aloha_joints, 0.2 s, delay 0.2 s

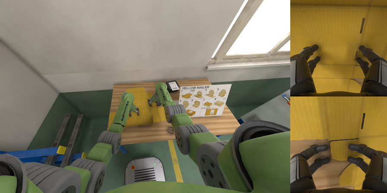R joints 1 35 14 29 37 -93 -66, 614 -162 2, 0 17 -99, -1 99 17, 44, tips 18 -30 130, 18 30 131, -18 30 131, -18 -30 130. L joints -16 10 30 51 35 -109 -39, 532 64 17, 2 0 -100, 0 100 0, 104, tips 19 60 146, 18 -60 146, -18 -60 147, -18 60 147. Torso joints 808. Base. Head -7 53. Camera 102 -10 827, 60 -7 -80, -12 -99 0
[-0.286, 0.169, 0.521, 0.887, 0.609, -1.898, -0.674, 0.83, 0.019, 0.060, 0.146, 0.018, -0.060, 0.146, -0.018, -0.060, 0.147, -0.018, 0.060, 0.147, 0.012, 0.611, 0.236, 0.498, 0.654, -1.617, -1.143, 0.35, 0.018, -0.030, 0.130, 0.018, 0.030, 0.131, -0.018, 0.030, 0.131, -0.018, -0.030, 0.130, 0.808, 0.000, 0.000, 0.000, -0.124, 0.921]

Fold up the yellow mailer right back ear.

[-0.286, 0.181, 0.485, 0.865, 0.593, -1.859, -0.697, 0.81, 0.018, 0.060, 0.146, 0.018, -0.058, 0.148, -0.018, -0.060, 0.146, -0.018, 0.051, 0.149, -0.012, 0.619, 0.230, 0.490, 0.657, -1.602, -1.129, 0.35, 0.018, -0.030, 0.130, 0.018, 0.029, 0.131, -0.018, 0.029, 0.131, -0.018, -0.031, 0.131, 0.806, 0.000, 0.000, -0.001, -0.123, 0.921]
